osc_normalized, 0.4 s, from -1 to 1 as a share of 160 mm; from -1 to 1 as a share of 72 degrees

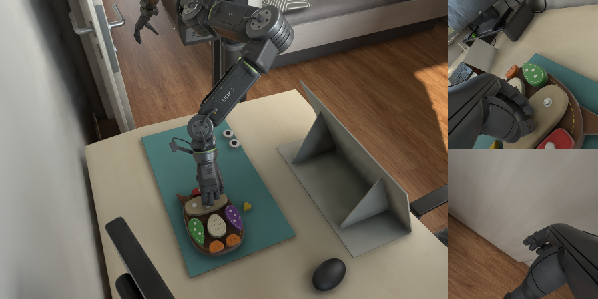R 159 -429 687, -28 2 -96, 96 0 -28, 81, tips 13 -10 103, 18 89 104, 3 90 105, -11 90 102, -24 88 86. L 227 674 801, 1 1 -100, -14 -99 -1, 5, tips 12 -31 103, 20 -49 105, 5 -48 105, -8 -34 56, -18 -33 50. Base. Camera 371 1176 1571, -25 -63 -74, -93 36 0

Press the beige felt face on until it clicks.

[0.004, 0.010, 0.005, -0.002, 0.001, 0.000, -1.00, 0.000, 0.000, 0.000, 0.000, 0.000, 0.000, 0.000, 0.000, 0.000, 0.000, 0.000, 0.000, 0.000, 0.000, 0.000, -0.133, 0.056, 0.203, -0.004, 0.000, 0.052, -0.21, -0.002, 0.139, 0.003, 0.001, -0.140, 0.001, -0.007, -0.146, 0.002, 0.000, 0.000, 0.000, 0.000, 0.000, 0.000, 0.000, 0.000, 0.000]
